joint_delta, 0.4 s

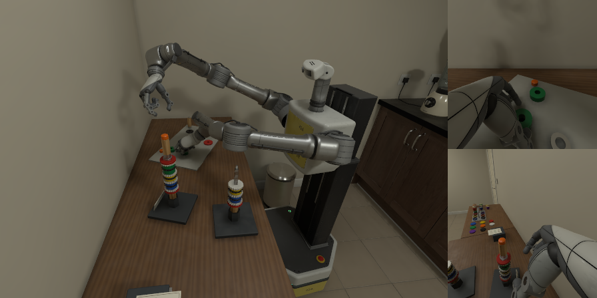R joints 108 40 -64 57 124 -74 15, 725 0 382, -34 37 -86, 74 67 0, 34, tips 14 16 125, 16 86 127, 7 47 80, -11 44 71. L joints 100 6 -85 67 -125 63 -58, 646 -282 32, 14 -48 -87, -96 -29 0, 31, tips 14 -18 124, 16 -83 125, 7 -47 80, -11 -44 71. Torso joints 563. Base. Camera 691 834 710, -21 -83 -52, -97 23 2

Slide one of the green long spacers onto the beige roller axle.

R500500500500500500500499t500500500i500499500m500500500r500500500 L491493493495489493507499t500499500i500500500m500499499r500500499 B500500500
